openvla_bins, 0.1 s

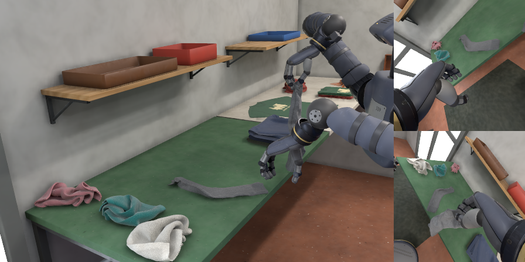R 341 -154 1267, 1 95 33, -100 -2 7, 0, tips 16 47 121, 19 62 126, 3 55 125, -13 51 122, -28 54 110. L 235 121 1020, 5 95 32, 77 17 -62, 52, tips 15 -13 124, 21 -80 125, 4 -80 125, -13 -81 122, -27 -83 109. Base. Camera 647, -5 -95 -32

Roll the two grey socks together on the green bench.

128 128 128 128 128 128 0 128 128 128 128 128 128 128 128 128 128 128 128 128 128 128 128 128 128 128 128 128 138 128 128 128 128 128 128 128 128 128 128 128 128 128 128 128 128 128 128
